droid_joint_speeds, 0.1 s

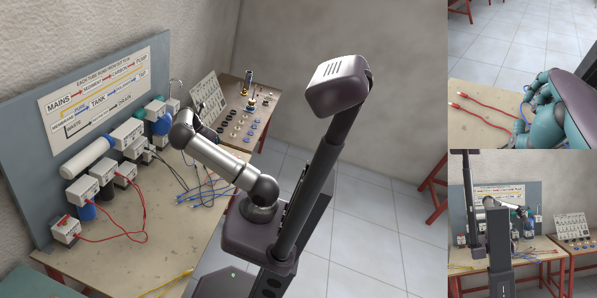R joints 2 73 -63 74 18 74 145, 403 -414 245, -4 -48 -88, -99 12 -3, 16, tips 17 25 106, 17 69 108, 6 44 74, -10 40 66, -21 40 59. Torso joints 778. Base. Camera 44 754 1161, 19 -76 -62, -93 -35 14

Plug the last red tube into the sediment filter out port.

[0.56, 0.25, -0.01, -0.69, 0.05, 0.46, 0.28, 0.83, 0.000, 0.000, 0.000, 0.000, 0.000, 0.000, 0.000, 0.000, 0.000, 0.000, 0.000, 0.000, 0.000, 0.000, 0.000, 0.000, 0.000, 0.000, 0.00]
